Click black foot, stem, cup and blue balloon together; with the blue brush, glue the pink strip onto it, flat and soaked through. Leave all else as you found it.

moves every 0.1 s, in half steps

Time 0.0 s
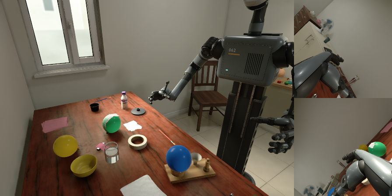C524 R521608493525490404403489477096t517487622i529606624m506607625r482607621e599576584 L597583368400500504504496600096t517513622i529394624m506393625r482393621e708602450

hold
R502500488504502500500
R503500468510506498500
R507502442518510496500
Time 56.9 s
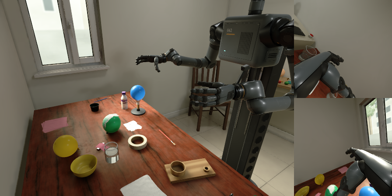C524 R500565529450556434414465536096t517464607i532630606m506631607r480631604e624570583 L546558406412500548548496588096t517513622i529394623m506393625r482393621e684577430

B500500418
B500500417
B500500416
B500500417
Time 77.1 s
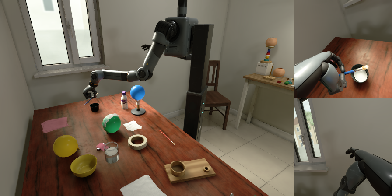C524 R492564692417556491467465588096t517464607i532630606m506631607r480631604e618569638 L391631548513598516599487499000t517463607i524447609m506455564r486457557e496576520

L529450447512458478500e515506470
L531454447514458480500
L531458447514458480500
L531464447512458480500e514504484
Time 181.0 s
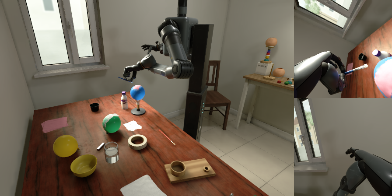C524 R492564692417556491467465588096t517464607i532630606m506631607r480631604e618569638 L462593538459585468587527459000t517463607i524448609m506455563r486457556e546556464

hold
hold
hold
hold
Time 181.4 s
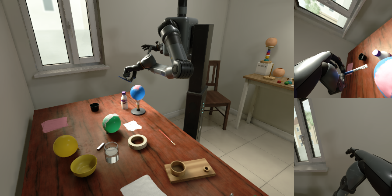C524 R492564692417556491467465588096t517464607i532630606m506631607r480631604e618569638 L462593538459585468587527459000t516463607i524448609m506455563r486457556e546556464

hold
hold
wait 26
L516506514488500506500
L531510525478498514500
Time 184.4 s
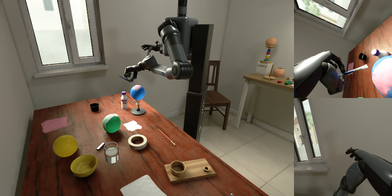C524 R492564692417556491467465588096t517464607i532630606m506631607r480631604e618569638 L465594539456582463586527458000t516463607i524448609m506455563r486457556e546557465

L526514519484498512500
L514516504
L508518494
L502516490
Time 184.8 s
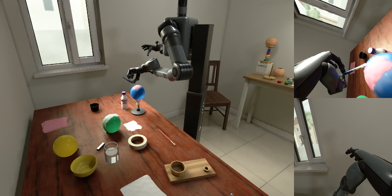C524 R492564692417556491467465588096t517464607i532630606m506631607r480631604e618569638 L468597540453578459585529457000t516464608i524448609m506455563r486457556e547560467

L494516488506500492500
L486514488512502486500
L484512486514502486500e492478478
L486514482516500488500
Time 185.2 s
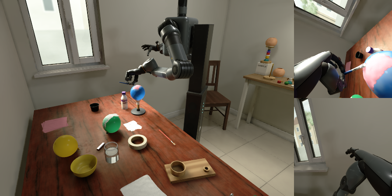C524 R492564692417556491467465588096t517464607i532630606m506631607r480631604e618569638 L465601538460585467588525458000t516464608i524448608m506455563r486457556e546556464

L490514480520500490500
L492514478522502492500
L492516478520502492500t502496498i500504497
L494518480520500492500
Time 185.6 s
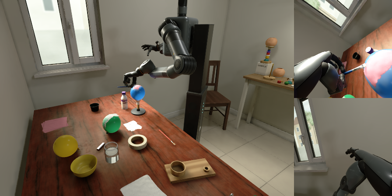C524 R492564692417556491467465588096t517464607i532630606m506631607r480631604e618569638 L463604534466592481589524461000t516464607i524448608m506455563r486457556e547549459

L494518482522500494500
L492518482522500494500
L494520482520500494500
L494522484520502494500
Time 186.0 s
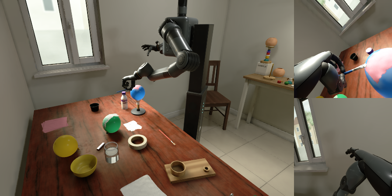C524 R492564692417556491467465588096t517464607i532630606m506631607r480631604e618569638 L462609530471596496590525465000t516464607i524448608m506455563r486457556e550544456

L494522484520502492500
L494522486520500492500
L496524488520500494500e510494500
L496520488520500494500
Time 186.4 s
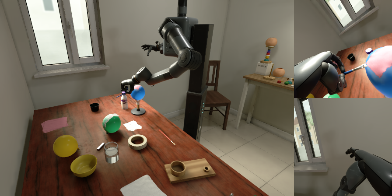C524 R492564692417556491467465588096t517464607i532630606m506631607r480631604e618569638 L461614528477597511591525468000t516464607i524448609m506455563r486457556e552541456

L490504490512500496500
L486486494502500500500
L488468504488500504500
L494454514474500509500
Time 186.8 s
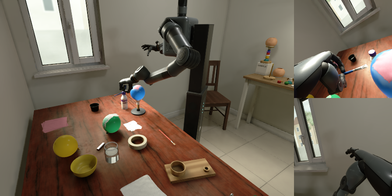C524 R492564692417556491467465588096t517464607i532630606m506631607r480631604e618569638 L459610528476597508591525468000t517463607i524448609m506455563r486457556e550539454

L499446524466498513500
L503448526466498513500
L502466516478500508500e470510499
L500488504492500502500
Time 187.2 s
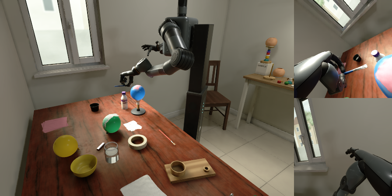C524 R492564693417556491467465588096t517464607i532630606m506631607r480631604e618569638 L459601531469594489590525464000t517463607i524448609m506455563r486457556e542541453

hold
hold
hold
hold
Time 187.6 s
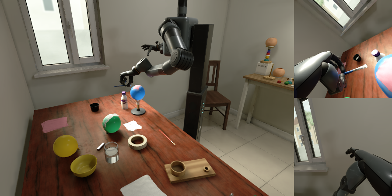C524 R492564692417556491467465588096t517464607i532630606m506631607r480631604e618569638 L459601531469595489590525464000t517463607i524448609m506455563r486457556e542541453

hold
hold
hold
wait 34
Lt503496498i500504498
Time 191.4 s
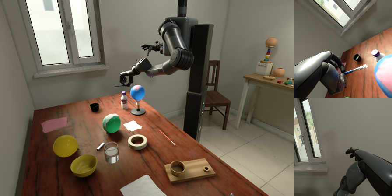C524 R492564692417556491467465588096t517464607i532630606m506631607r480631604e618569638 L459601531469595489590525464000t517463607i524448609m506455563r486457556e542541453

hold
hold
hold
hold
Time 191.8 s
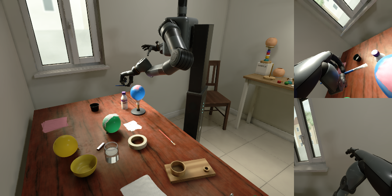C524 R492564692417556491467465588096t517464607i532630606m506631607r480631604e618569638 L459601531469595489590525464000t518463607i524448609m506455563r486457556e542541453

L523484526478498514500
L543470549457496527500
L545474551459496527500
L535492537468498521500
